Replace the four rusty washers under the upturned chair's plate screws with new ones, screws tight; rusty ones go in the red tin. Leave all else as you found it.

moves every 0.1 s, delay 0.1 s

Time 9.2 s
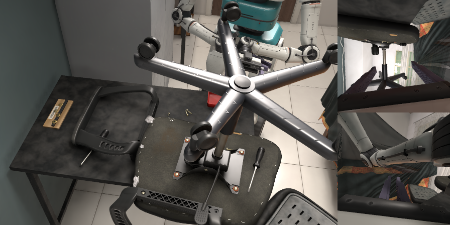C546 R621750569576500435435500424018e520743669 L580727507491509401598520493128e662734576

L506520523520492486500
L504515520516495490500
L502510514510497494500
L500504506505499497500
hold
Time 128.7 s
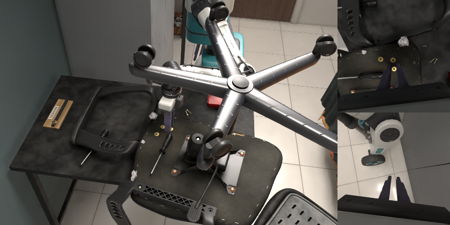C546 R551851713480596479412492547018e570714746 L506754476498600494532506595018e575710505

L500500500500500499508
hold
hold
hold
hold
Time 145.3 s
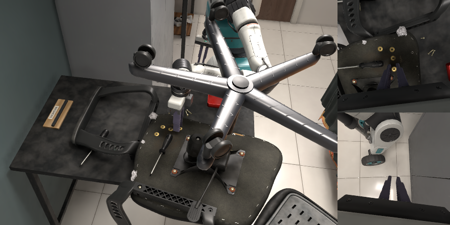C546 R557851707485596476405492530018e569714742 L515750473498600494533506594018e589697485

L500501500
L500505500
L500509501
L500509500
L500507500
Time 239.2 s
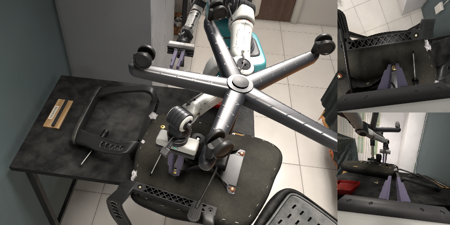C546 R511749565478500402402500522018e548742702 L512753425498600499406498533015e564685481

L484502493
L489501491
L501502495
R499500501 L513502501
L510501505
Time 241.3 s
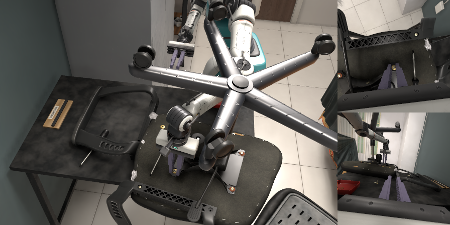C546 R512749565478500402402500522018e548742702 L512753425499600500406499533014e563686481

L488501491
L500502495
L512501499
L510501504
L501501506
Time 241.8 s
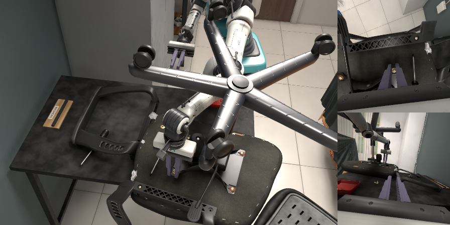C546 R512749565478500402402500522018e548742702 L512753423500600500406500533015e558687482

hold
hold
hold
L495501502
L490501502
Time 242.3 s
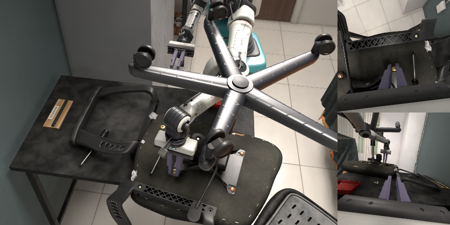C546 R512749565478500402402500522018e548742702 L512753424500600500405500533014e560687482

L488502496
L489502493
L500502495
L513502499
L516501504
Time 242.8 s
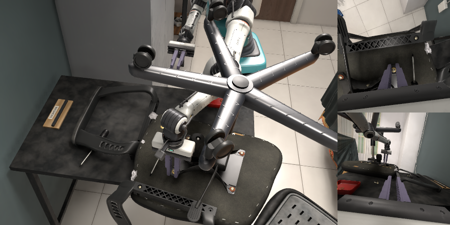C546 R512749565478500402402500522018e548742702 L511753423501600500406501533014e555687483

L512501508
L501502505
L488502500
L484502494
L488502491
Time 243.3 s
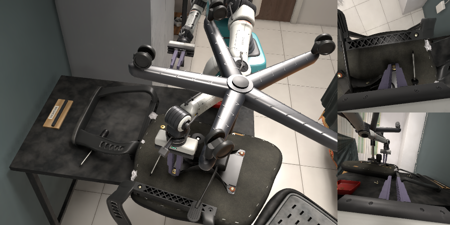C546 R512749565478500402402500522018e547742702 L511753425500600500405500532015e560688482

L499502494
L511501498
R500500500 L509501502
L501501505
hold
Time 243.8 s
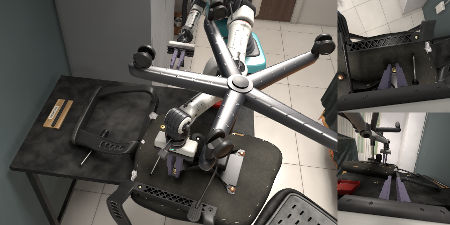C546 R512749565478500402402500522018e548742702 L512753424499600500406500533014e560688482

R500500499
hold
hold
L500497500500500500536
L500493500
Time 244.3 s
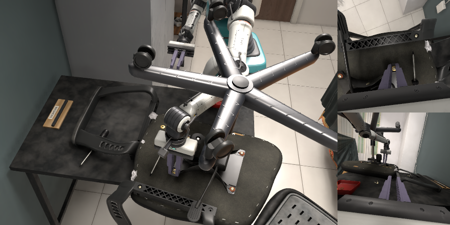C546 R512749565478500402402500522018e547742702 L512753424500600500406500533014e560687482

L500489500
L499488501501501501500
R500500501 L492490507504505504500
L485493514507510507500
L481494518508513509500
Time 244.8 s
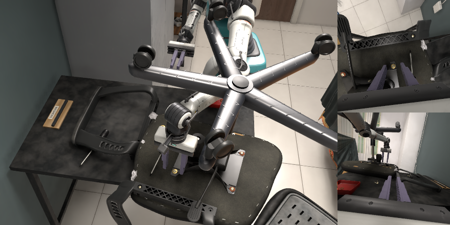C546 R512749565478500402402500522018e548742702 L510748427496600504408495538049e560686482

R500500499 L481493518508516511500
L481493517506517512500
L481494516504517512500
L482494515503518512500
L483494513502519512500e502498500
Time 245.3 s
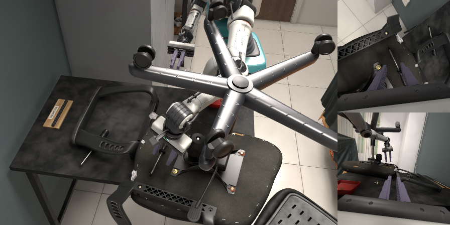C546 R512749565478500402402500522018e547742702 L499744436479596519427471562049e559687482

L485495512500519512500e505500500
L486495511498518512500
L487497510497518511500
L488497509496519511500
L489496509495519511500
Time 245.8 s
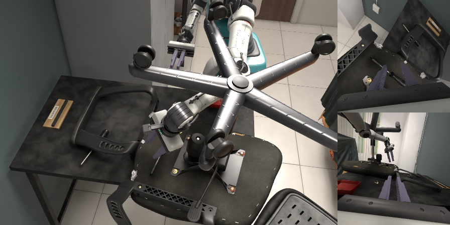C546 R512749565478500402402500522018e547742702 L491742442467591526458461582049e561688482

L490497508493518510500
L492497507492518509500
L493497507492518508500
L494498506491518507500
L495498506490518507500
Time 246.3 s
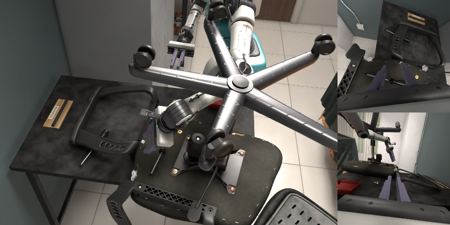C546 R512749565478500402402500522018e547742702 L486740446461588527496469595049e564689482

L497498505489518506500
L498499504488518505500
L499499504488518504500
L500499504488518504500
L501499504487517503500
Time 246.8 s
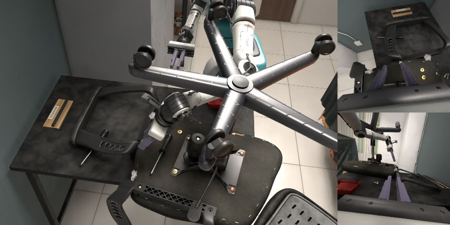C546 R512749565478500402402500522018e547742702 L485739449461589522533491594049e569689481

L502500504486517502500
L503500504487517501500
L503500503487517500500
L504500502486516499500
L505500502486516499500
